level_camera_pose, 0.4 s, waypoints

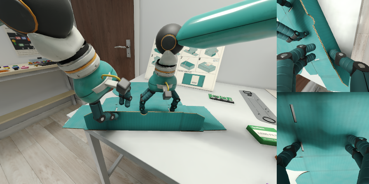R 75 231 318, -2 99 15, -100 -2 -2, 96, tips 0 -57 146, 12 57 147, -12 56 147. L -55 173 236, 26 89 38, -49 46 -74, 28, tips 0 23 145, 12 -23 147, -12 -23 147. Base. Head -3 27. Camera 251, 0 45 89, 100 0 0
R519558330498599515400498498096t500500500i500500500m500500500 L486543309526589538451546426028t500500500i500500500m500500500 B500500500 E500500

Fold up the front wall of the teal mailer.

R519562329502599514400502497102t500498499i500507500m500501500 L485545318526589539450547427024t500495499 E498498
